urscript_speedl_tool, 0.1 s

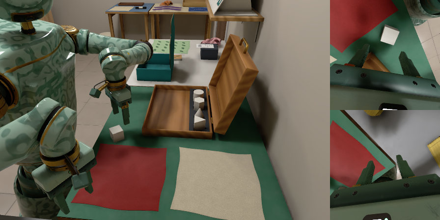R -205 449 313, -1 100 -1, -58 -1 -81, 54. L -167 481 674, 0 100 0, -60 0 80, 73. Base. Camera 1360, -1 56 83, 100 1 0

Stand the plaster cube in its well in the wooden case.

speedl(in_tool([0.000, 0.000, 0.000, 0.00, 0.00, 0.00]), a=5) # right
rq_move(130) # right
speedl(in_tool([0.049, 0.006, 0.069, -0.05, 0.04, 0.22]), a=5) # left
rq_move(86) # left
set_base([0.000, 0.000, 0.00])
